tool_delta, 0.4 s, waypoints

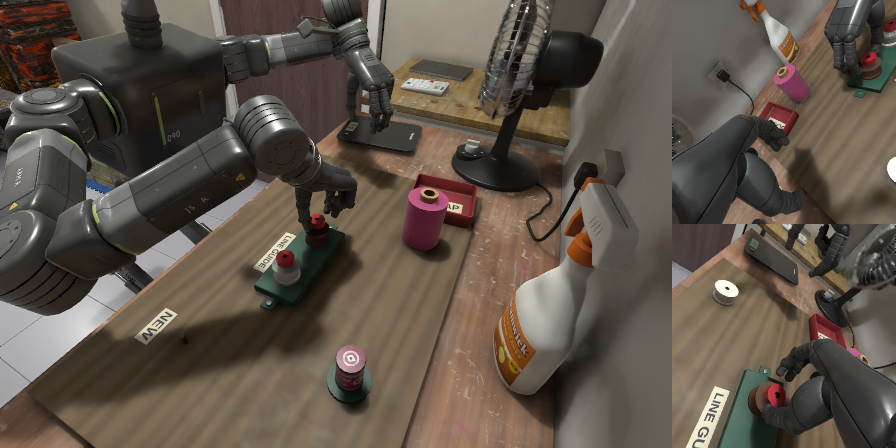R -19 380 463, 0 100 0, 62 0 78, 40, tips 20 19 125, 24 73 126, 7 74 125, -10 40 66, -22 39 59. L 66 311 705, 0 100 0, -61 0 79, 62, tips 15 -9 124, 24 -85 126, 6 -85 125, -10 -40 66, -21 -39 59. Base. Camera 459, 1 65 76, 100 -2 0

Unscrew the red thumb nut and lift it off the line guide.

R495535501500500500499t493501500i500499500r500501500l500499500 L499499501500500500500t500500500i500500500m500500500r500500500l500500500 B500500500
